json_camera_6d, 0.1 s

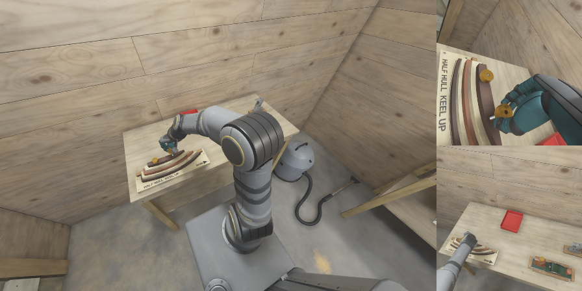R -222 23 671, -1 63 77, -93 -29 23, 21, tips 12 20 105, 18 53 106, 3 55 105. Base. Camera 1554, 0 -63 -77
{"arm": {"position": [-0.222, 0.023, 0.671], "rotation": [-0.372, 0.716, -0.590, -0.928, -0.292, 0.231], "gripper": 0.021, "thumb": [0.012, 0.020, 0.105], "index": [0.018, 0.053, 0.106], "middle": [0.003, 0.055, 0.105]}, "base": [0.000, 0.000, 0.000]}

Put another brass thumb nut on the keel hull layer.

{"arm": {"position": [-0.222, 0.026, 0.675], "rotation": [-0.372, 0.715, -0.592, -0.928, -0.288, 0.236], "gripper": 0.007, "thumb": [0.014, 0.030, 0.103], "index": [0.017, 0.045, 0.104], "middle": [0.003, 0.053, 0.105]}, "base": [0.000, 0.000, 0.000]}
